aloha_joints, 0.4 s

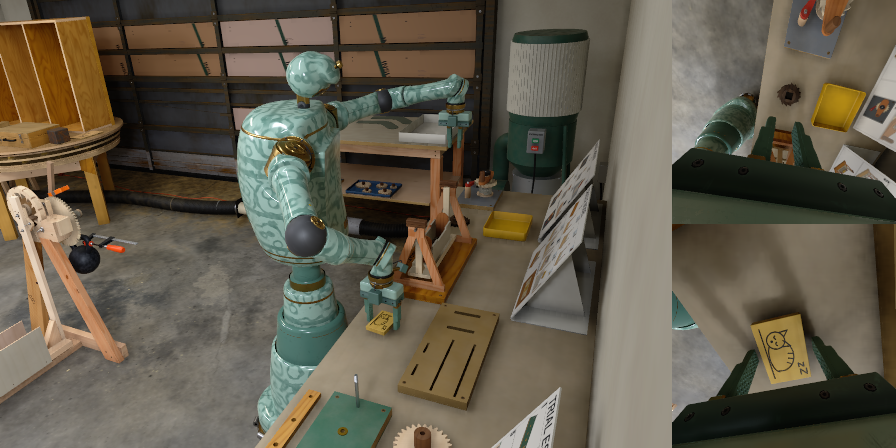R joints 63 71 -103 123 76 -73 17, 294 -321 18, 1 0 -100, 91 -42 1, 74. L joints 96 60 -80 83 134 -127 -38, 500 410 306, 0 0 -100, 96 -28 0, 24. Torso joints 406. Base. Camera 438 -1552 872, -19 89 -41, 98 17 -7
[1.667, 1.039, -1.388, 1.455, 2.342, -2.216, -0.657, 0.22, 1.107, 1.234, -1.794, 2.142, 1.321, -1.281, 0.302, 0.68, 0.406, 0.000, 0.000, 0.000]

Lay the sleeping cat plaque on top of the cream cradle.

[1.667, 1.040, -1.388, 1.456, 2.342, -2.216, -0.657, 0.22, 1.116, 1.242, -1.790, 2.154, 1.337, -1.296, 0.304, 0.43, 0.406, 0.000, 0.000, 0.000]
